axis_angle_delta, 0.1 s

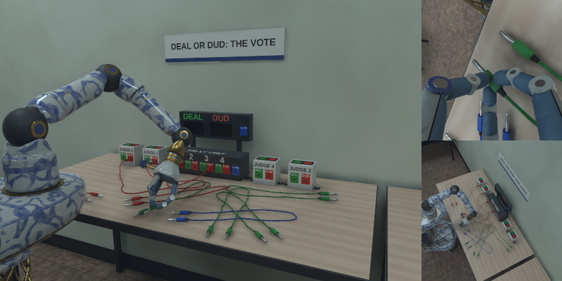R 312 -234 42, -63 8 -77, 77 -10 -63, 10, tips 0 -12 143, 13 4 143, -12 4 144. Base. Camera -569 -875 489, 88 43 -21, 44 -90 -2

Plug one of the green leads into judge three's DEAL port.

position: 0.0 0.0 0.0; rotation: 0.01 0.98 -0.22 0.1; gripper: 0.0; thumb: 0.0 0.1 0.0; index: -0.9 -0.2 -0.4; middle: 1.0 -0.2 -0.4
base: 0.0 0.0 0.0
